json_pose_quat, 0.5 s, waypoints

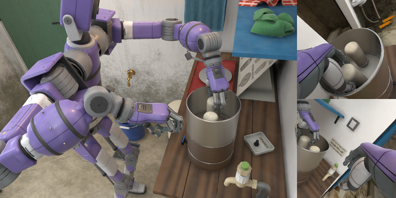R 414 -282 390, 30 9 -95, 91 26 31, 42, tips 15 18 124, 23 75 126, 6 75 125, -10 40 66. L 538 -19 275, 0 0 -100, -43 90 0, 49, tips 16 -15 124, 24 -79 125, 5 -79 125, -10 -40 66. Base. Camera 538 -721 921, -26 70 -66, 96 25 -12
{"right": {"position": [0.414, -0.282, 0.390], "rotation": [0.093, 0.593, 0.789, 0.127], "gripper": 0.042, "thumb": [0.015, 0.018, 0.124], "index": [0.023, 0.075, 0.126], "middle": [0.006, 0.075, 0.125], "ring": [-0.010, 0.040, 0.066]}, "left": {"position": [0.538, -0.019, 0.275], "rotation": [0.002, -0.222, 0.975, 0.000], "gripper": 0.049, "thumb": [0.016, -0.015, 0.124], "index": [0.024, -0.079, 0.125], "middle": [0.005, -0.079, 0.125], "ring": [-0.010, -0.040, 0.066]}, "base": [0.000, 0.000, 0.000]}

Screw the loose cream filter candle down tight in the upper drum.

{"right": {"position": [0.414, -0.282, 0.391]}, "left": {"position": [0.539, -0.018, 0.275], "rotation": [0.003, -0.618, 0.786, 0.003], "gripper": 0.052, "thumb": [0.015, -0.013, 0.124], "index": [0.024, -0.081, 0.126], "middle": [0.005, -0.081, 0.125], "ring": [-0.010, -0.041, 0.065]}}
